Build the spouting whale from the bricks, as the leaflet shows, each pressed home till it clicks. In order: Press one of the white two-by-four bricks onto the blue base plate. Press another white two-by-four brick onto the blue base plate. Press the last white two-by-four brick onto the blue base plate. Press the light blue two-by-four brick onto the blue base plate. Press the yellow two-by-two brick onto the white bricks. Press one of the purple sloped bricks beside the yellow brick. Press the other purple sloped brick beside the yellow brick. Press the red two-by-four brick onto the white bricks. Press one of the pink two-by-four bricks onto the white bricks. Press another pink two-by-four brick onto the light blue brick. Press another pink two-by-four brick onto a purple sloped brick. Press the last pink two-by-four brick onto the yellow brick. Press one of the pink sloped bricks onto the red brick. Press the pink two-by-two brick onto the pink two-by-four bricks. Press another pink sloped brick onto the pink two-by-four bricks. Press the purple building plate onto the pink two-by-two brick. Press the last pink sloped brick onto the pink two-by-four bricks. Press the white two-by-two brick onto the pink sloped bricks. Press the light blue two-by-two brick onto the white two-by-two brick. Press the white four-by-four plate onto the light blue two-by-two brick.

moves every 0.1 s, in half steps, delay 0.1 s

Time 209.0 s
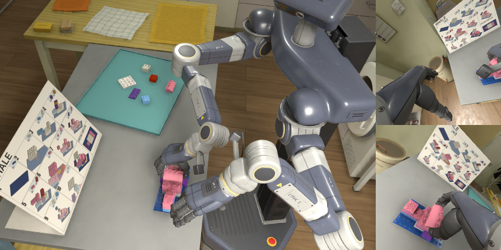C548 R499734404500600500401500517058t515508624i524581625m506581625r490542556l478542551e507672475 L516690350500600500599500513096t515512623i521394624m504394625r487393622l472396602e598688335

R502506502e502504496
Re502502496
hold
hold
hold
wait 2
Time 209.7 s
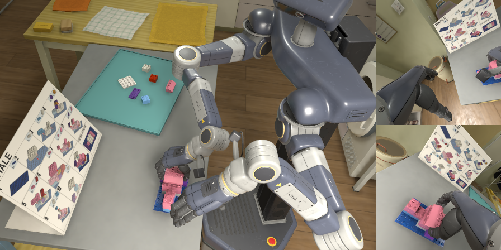C548 R499736403500600500401500517058t515508624i524581625m506581625r490542556l478542551e508673475 L515690350500600500599500513096t515512623i521394624m504394625r487393622l472396602e598688335

R500498504
hold
hold
Rt503528496r500501500
hold
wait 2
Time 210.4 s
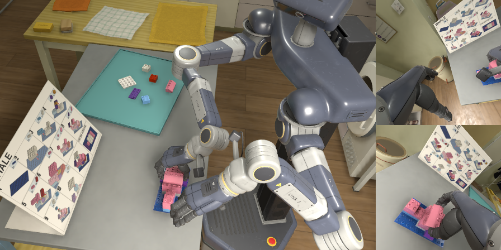C548 R499736404500600500401500517058t515508624i524581625m506581625r490543556l478542551e507673475 L515690350500600500599500513096t515512623i521394624m504394625r487393622l472396602e598688335

R502500502
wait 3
R498502502500502500500
R494508500500504500500
R496510500
R500508500
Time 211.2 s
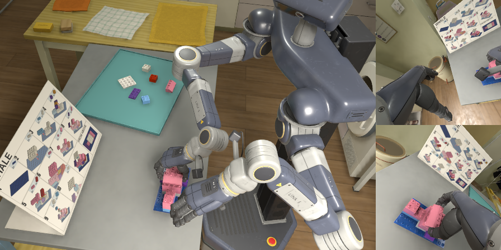C548 R498737403500600500402500518058t515508624i524581625m506581625r490543556l478542551e508674474 L515690350500600500599500513096t515512623i521394624m504394625r487393622l472396602e598688335

R502506502
R504506502t501528496
hold
R502502502
hold
hold
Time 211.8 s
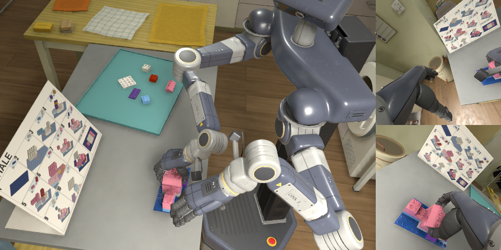C548 R498739403500600500402500518058t515508624i524581625m506581625r490543556l478542551e508675474 L516690350500600500599500513096t515512623i521394624m504394625r487393622l472396602e598688335

hold
R502512502t502536494i499481497m499483496
R502522502500500498500t502537492m499482495
R502528504t502538492i499480496
R502530504500500498500
R504532504500500496500
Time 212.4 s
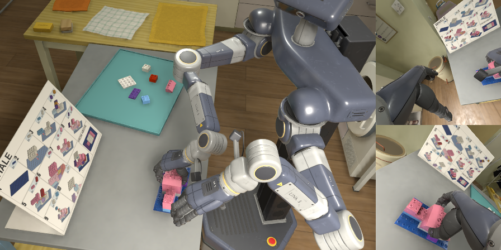C548 R498740403500600499402500519057t514508624i524580625m506580624r490543556l478542551e508676474 L516689350500600500599500513096t515512623i521394624m504394625r487393622l472396602e598688335

R504530504500500494500
R504522502
R506512502502498500500e502500496
R506508502502498502500e504494492
R506504502502500502500
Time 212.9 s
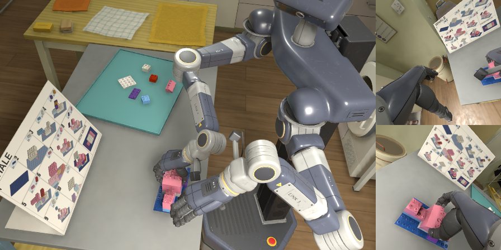C548 R498740403501600499402501519057t514507624i524579625m506579624r490543556l478542551e508676474 L515690350500600500599500513096t515512623i521394624m504394625r487393622l472396602e598688335

R506504504
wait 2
R504502502t502529496i499486498m500487497
R504500502t501510500i499495500m500495500
Rt500499500i500501500m500501500
R504498504t500498500i500502500m500502500
Rt500497500i500503500m500503500
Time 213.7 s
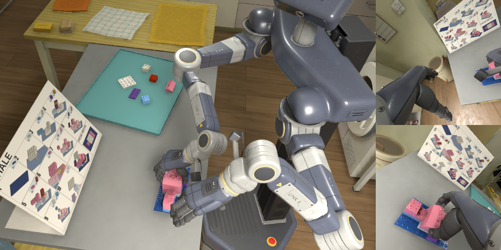C548 R498740403500600499402500519060t514506624i524580625m506581625r490543556l478542551e508675474 L515690350500600500599500513096t515512623i521394624m504394625r487393622l472396602e598688335

R502494502t500497500i500504500m500504500
R502480502t500496500i500508500m500507500r500498503l500499504
R500464504t501498500r500498506l500499503
R496454516500508500500t501500500r500498506l501498505
R490452530500516500500t500502500r500500502l500500503
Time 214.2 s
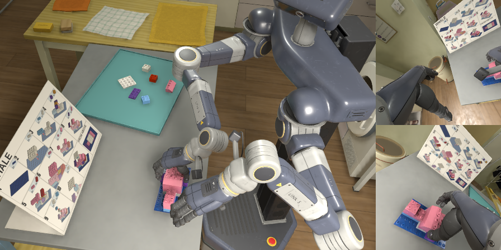C548 R498736403500600500402500519073t514501624i524589625m506589625r490541559l478541553e508673474 L515690350500600500599500513096t515512623i521394624m504394625r487393622l472396602e598688335

R480468556500524500500r500500502l500500503e484480532
R474488580500532500500t500501500r500500502l500500503e478490546
R468502592500536500500l500500502e476498554
R468504594500536500500r500500502e480478554
R468506594500536500500r500500502l500499501e484462556
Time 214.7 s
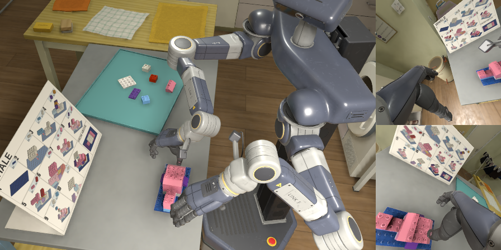C548 R492730420500600499410500543072t515503624i524590625m506590625r490541564l478540558e503670485 L515690350500600500599500513096t515512623i521394624m504394625r487393622l472396602e598688335

R468508592500536500500e490458550
R470508592502536498500l501499501e492466552
R468508592502536498500e492484554
R468508592500536500500e494484556
R468508592500536500500e498480556
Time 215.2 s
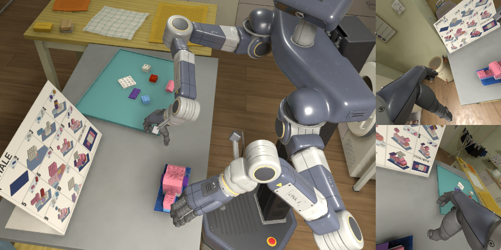C548 R483732445500600499430501571072t515503624i524590625m506590625r490541566l479539560e499661501 L516690350500600500599500513096t515512623i521394624m504394625r487393622l472396602e598688335

R468506592500536500500e500484556
R470506592502536500500
R470506592502536500500
R468508594500536500500e504502560
R468508594500534500500
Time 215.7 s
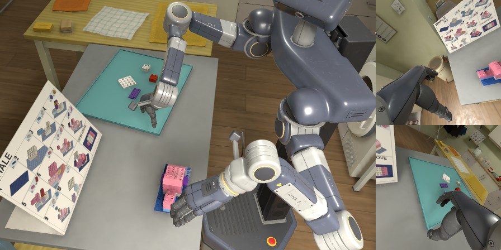C548 R474734471500600500459500591072t515503624i524590625m506590625r490541566l479539560e499658518 L515690350500600500599500513096t515512623i521394624m504394625r487393622l472396602e598688335

R468508592500534500500
R468508592500536500500
R468508592502536500500e510504542
R468508592502536500500e510502536
R468506592500536500500e510508536
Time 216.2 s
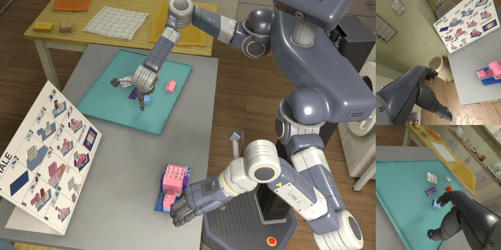C548 R465737497500600500492500600072t515503624i524590625m506590625r490541566l479539560e502660533 L515690350500600500599500513096t515512623i521394624m504394625r487393622l472396602e598688335

R470508592500536500500e510512534
R470508586500534500500e508518528
R476510572500528500500e504516518
R482514556500522502500e500518510
R490520536502516502500e500518504
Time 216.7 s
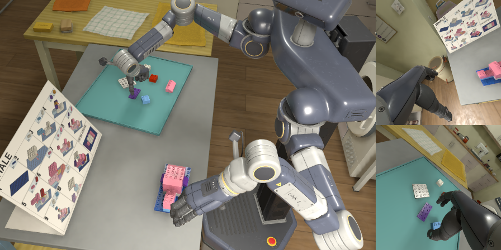C548 R456739520501600499524500597072t515503624i524590625m506590625r490541566l479539560e505663542 L515689350500600500599500513096t515512623i521394624m504394625r487393622l472396602e598688335

R496522518502508500500e496514494
R500516506500504500500e494512492
R500508502
R502504500
hold
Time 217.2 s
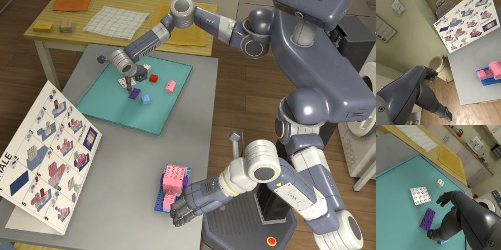C548 R455744525500600500532500595072t515503624i524590625m506590625r490541566l479539560e504666542 L515690350500600500599500513096t515512623i521394624m504394625r487393622l472396602e598688335

hold
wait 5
Ri499501500
Rt500497501i497505501m499486497
Rt500491500i495510500m498469484
Rt500487499i493512499m499458461
